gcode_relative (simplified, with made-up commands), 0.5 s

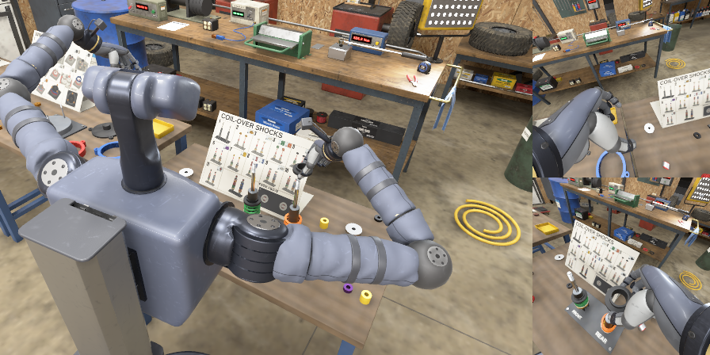R 479 -187 1081, -7 44 -89, 99 17 0, 34, tips 15 13 124, 15 79 125, 6 45 63, -10 42 56, -22 42 51. L 579 482 1182, 0 -45 -89, -100 1 0, 47, tips 15 -4 124, 15 -89 125, 6 -43 74, -10 -40 66, -21 -39 59. Base. Camera -372 -400 1687, 75 29 -60, 39 -92 5

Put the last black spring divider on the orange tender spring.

T1 G91 G1 X-9.0 Y5.1 Z-4.7 A0.0 B0.0 C0.0 S18.8
T2 G91 G1 X0.0 Y0.0 Z0.0 A0.0 B0.0 C0.0 S47.6
